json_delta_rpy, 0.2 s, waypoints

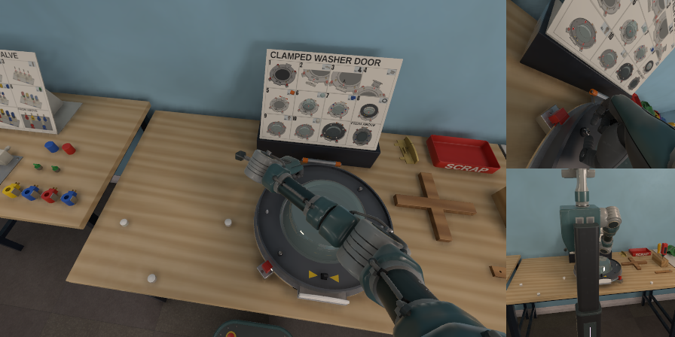R 586 -52 883, -6 -24 -97, 86 -51 7, 9, tips 17 29 106, 18 64 108, 7 43 73, -10 40 65, -22 39 59. Base. Camera 126 7 1604, 56 7 -82, 13 -99 0

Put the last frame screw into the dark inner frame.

{"arm": {"position": {"x": -16.7, "y": -54.3, "z": 76.7}, "thumb": {"thumb_x": 0.0, "thumb_y": 0.2, "thumb_z": 0.8}, "index": {"index_x": -0.1, "index_y": -0.1, "index_z": -0.1}, "middle": {"middle_x": 0.0, "middle_y": 0.1, "middle_z": 0.1}, "ring": {"ring_x": -0.1, "ring_y": 0.1, "ring_z": -0.7}, "little": {"little_x": -0.3, "little_y": 0.1, "little_z": -0.5}}, "base": {"forward": -0.2, "left": -0.7, "turn_left": 0.0}}
